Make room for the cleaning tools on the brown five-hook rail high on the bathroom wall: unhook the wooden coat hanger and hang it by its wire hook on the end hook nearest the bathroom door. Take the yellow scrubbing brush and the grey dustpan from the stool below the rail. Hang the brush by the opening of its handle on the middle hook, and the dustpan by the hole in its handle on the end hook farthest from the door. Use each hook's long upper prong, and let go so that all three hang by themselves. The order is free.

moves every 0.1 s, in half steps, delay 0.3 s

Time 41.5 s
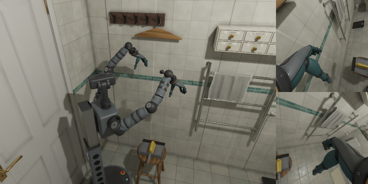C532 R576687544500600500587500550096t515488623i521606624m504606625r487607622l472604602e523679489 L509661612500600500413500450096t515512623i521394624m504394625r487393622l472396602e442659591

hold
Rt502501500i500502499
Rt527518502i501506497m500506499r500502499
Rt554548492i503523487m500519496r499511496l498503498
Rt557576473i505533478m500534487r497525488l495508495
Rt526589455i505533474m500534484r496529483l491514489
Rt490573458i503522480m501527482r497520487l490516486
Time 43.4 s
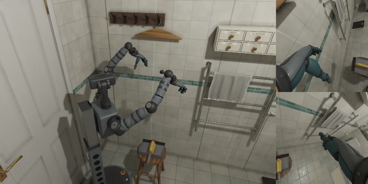C532 R576687544500600500587500550000t564597579i523582607m505587614r487579607l468570592e523679489 L509661612500600500413500450096t515512623i521394624m504394625r487393622l472396602e442659591

R496528498e499530506 L496526498e508530497
R498542499e501542503 L497542497e504542502
R498550499e505548498 L497552497e493544510
R496548498e505546498 L496548498e496542509
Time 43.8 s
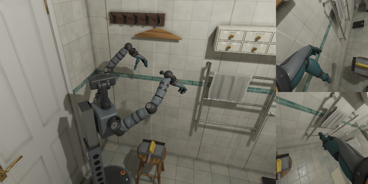C532 R576689544500600500587500550000t564596580i523580605m505584611r487579606l468568591e523680488 L509663612500600500413500450096t515512623i521394624m504394625r487393622l472396602e441660592

R496540498e501542503 L496540498e504542502
R497538497e499540506 L496538498e507540499
R496536498e499540506 L496538498e508542497
R496538498e499540506 L496538498e507542499
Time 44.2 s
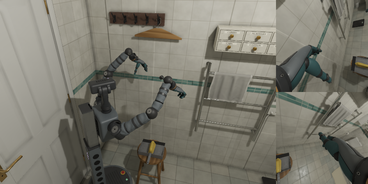C532 R576699544500600500587500550000t564596580i523580605m505584611r487579606l468568591e524689487 L509673612500600500413500450096t515512623i521394624m504394625r487393622l472396602e439669593

R496536498e498538508 L499536497e511542496
R496526498e493532515 L498526499e522538486
Re493516515 L496512498e519522487
hold
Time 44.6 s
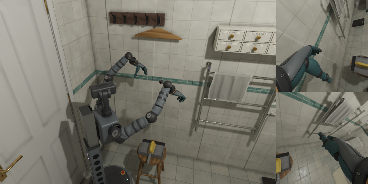C532 R576708544500600500587500550000t564596580i523580605m505584611r487579606l468568591e524698487 L509682612500600500413500450096t515512623i521394624m504394625r487393622l472396602e439678593

hold
hold
hold
hold
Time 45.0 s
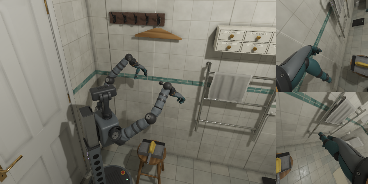C532 R576710544500600500587500550000t564596580i523580605m505584611r487579606l468568591e523702489 L509684612500600500413500450096t515512623i521394624m504394625r487393622l472396602e442683591

R498502499
R498504504504502502500
R498508510507502503500
R495512515511504505500
R495514520514506508500
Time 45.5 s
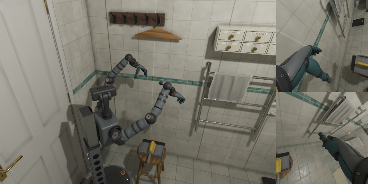C532 R576710544500600500587500550000t564596580i523580605m505584611r487579606l468568591e523702489 L509684612500600500413500450096t515512623i521394624m504394625r487393622l472396602e441683591

R495516526517506510500
R494520532519508511500
R492522536522510514500
R489524539526510521500
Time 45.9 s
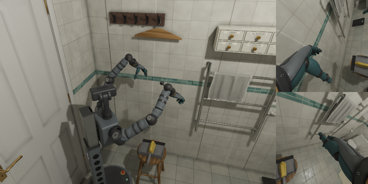C532 R575713548495599509589500547000t564596580i523580605m505584611r487579606l468568591e525704488 L509684612500600500413500450096t515512623i521394624m504394625r487393622l472396602e441683591

R488526541529512524500e512522499
R486526544531516528500e512522497
R483526547532518530500
R480524548534518536500
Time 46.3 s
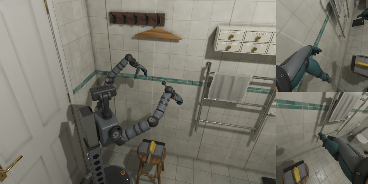C532 R573718558483595528591505540000t564596580i523580605m505584611r487579606l468568591e527709488 L509684612500600500413500450096t515512623i521394624m504394625r487393622l472396602e441683591

R478524547536520541500
R477522546537522548500
R475520546538522552500e512536497
R474516543537522559500e510538493
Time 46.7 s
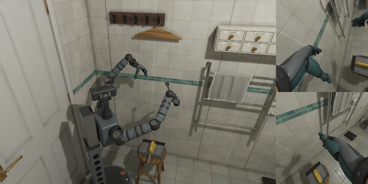C532 R569723570466577554593520530000t564596580i523580605m505584611r487579606l468568591e530715487 L509684612500600500413500450096t515512623i521394624m504394625r487393622l472396602e441682592

R473514540538524566500e511544494
R474512537537526572500e509548491
R477508531537526578500e508550493
R481506527538524586500e506552492 Le506502501
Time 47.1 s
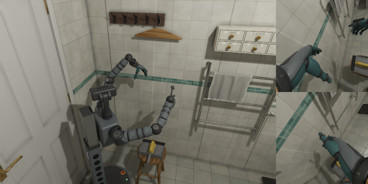C532 R563726581452540578583550525000t564596580i523580605m505584611r487579606l468568591e533723485 L509684612500600500413500450096t515512623i521394624m504394625r487393622l472396602e441683591

R488506521536524594500
R493506515536524600500
R501512507535524606500
R512516499536522613500
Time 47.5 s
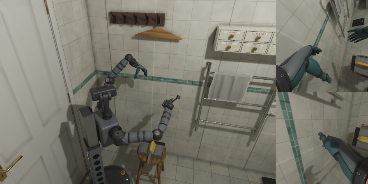C532 R560726589461486591544584532000t564596580i523580605m505584611r487579606l468568591e535734482 L509684612500600500413500450096t515512623i521394624m504394625r487393622l472396602e442683591

R521526492535522620500
R527538484534522623500
R530550478533520625500
R533566471533520625500
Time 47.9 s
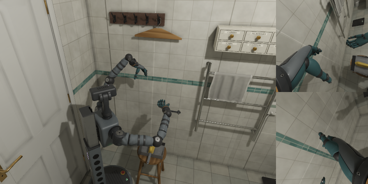C532 R563728590509447584477581554000t564596580i523580605m505584611r487579606l468568591e535747479 L509684612500600500413500450096t515512623i521394624m504394625r487393622l472396602e442683591

R531582466532522627500
R526594463532524627500
R518604460532524622500
R507614455531526620500e475546478
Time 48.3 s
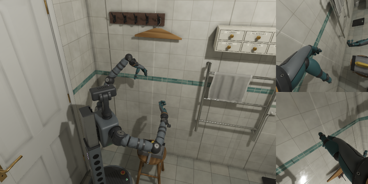C532 R573742584568468565436517575000t564596580i523580605m505584611r487579606l468568591e532758474 L509684612500600500413500450096t515512623i521394624m504394625r487393622l472396602e442683591

R495618454531530615500e476536476
R484618453529534610500e476534476
R472620450526536607500e476532476
R462616448522538600500e476528476
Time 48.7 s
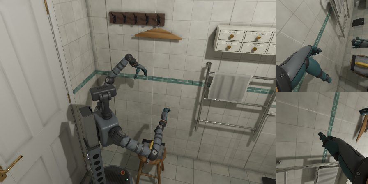C532 R576772573580538547480443580000t564596580i523580605m505584611r487579606l468568591e526771466 L509684612500600500413500450096t515512623i521394624m504394625r487393622l472396602e441683592

R454610446518540594500e475524478
R446604445515542586500e477520478
R441596447512544580500e479518479
R436586447508544574500e480516482
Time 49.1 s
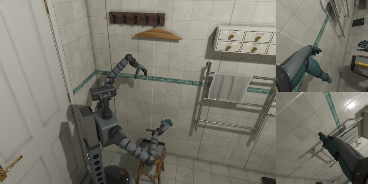C532 R567800561544581540550442564000t564596580i523580605m505584611r487579606l468568591e520777460 L509684612500600500413500450096t515512623i521394624m504394625r487393622l472396602e442683591

R436574449503542565500e480512482 L498500499
R436566448500540557500e481510485
R437558451498538552500e482510485
R439548455497534545500e484508486
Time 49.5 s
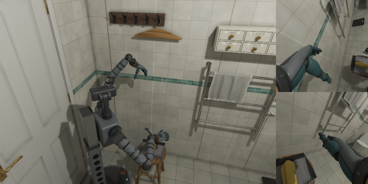C532 R554818550510592538588475539000t564596580i523580605m505584611r487579606l468568591e516780456 L509684612500600500413500450096t515512623i521394624m504394625r487393622l472396602e442683591

R444540459493530539500e485506489
R451534462494528532500e488506492
R456526467494524528500
R462520472494520523500
